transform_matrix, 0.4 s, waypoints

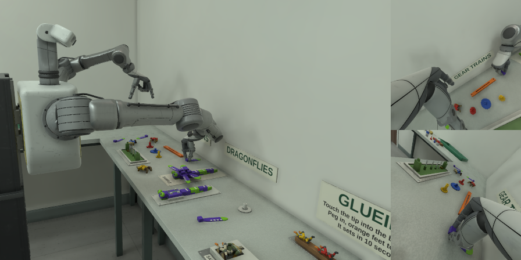R 684 116 19, 0 0 -100, -10 100 0, 3, tips 16 36 134, 17 64 135, 7 47 70, -11 45 61. L 536 365 305, 0 0 -100, -100 0 0, 73, tips 9 10 133, 16 -112 134, 6 -47 80, -11 -44 72. Base. Camera -75 -1167 545, 51 82 -25, 85 -52 4
right matrix: -0.995 -0.097 0.004 0.684 -0.097 0.995 0.004 0.116 -0.005 0.003 -1.000 0.019; gripper: 0.003; thumb: 0.016 0.036 0.134; index: 0.017 0.064 0.135; middle: 0.007 0.047 0.070; ring: -0.011 0.045 0.061
left matrix: 0.000 -1.000 -0.002 0.536 -1.000 0.000 0.000 0.365 0.000 0.002 -1.000 0.305; gripper: 0.073; thumb: 0.009 0.010 0.133; index: 0.016 -0.112 0.134; middle: 0.006 -0.047 0.080; ring: -0.011 -0.044 0.072
base: 0.000 0.000 0.000

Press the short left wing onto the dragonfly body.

right matrix: -0.995 -0.097 0.004 0.684 -0.097 0.995 0.004 0.116 -0.004 0.003 -1.000 0.028; gripper: 0.000; thumb: 0.022 0.077 0.112; index: 0.026 0.025 0.111; middle: 0.007 0.048 0.068; ring: -0.011 0.046 0.060
left matrix: 0.000 -1.000 -0.001 0.536 -1.000 0.000 0.001 0.365 -0.001 0.001 -1.000 0.305; gripper: 0.074; index: 0.016 -0.112 0.135; middle: 0.006 -0.047 0.081
